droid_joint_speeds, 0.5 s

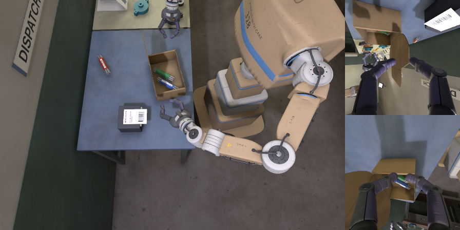R joints 109 48 -120 114 -47 2 -17, 413 -227 143, 21 34 -92, -97 18 -16, 16, tips 0 -18 144, 0 15 144. L joints 83 54 -101 92 -15 24 -20, 505 167 197, 33 -83 -45, 93 37 0, 28, tips 0 23 146, 0 -22 146. Torso joints 541. Base. Camera 539 527 1101, -5 -32 -95, -97 22 -3

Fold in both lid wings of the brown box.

[-0.35, 0.30, 0.13, -0.65, 0.58, 0.69, -0.36, 0.78, 0.000, -0.008, 0.003, 0.000, 0.011, 0.004, -0.08, -0.29, 0.02, -0.39, 0.04, 0.10, -0.02, 0.78, 0.000, 0.000, 0.000, 0.000, 0.000, 0.000, 0.000, 0.000, 0.000, 0.000]
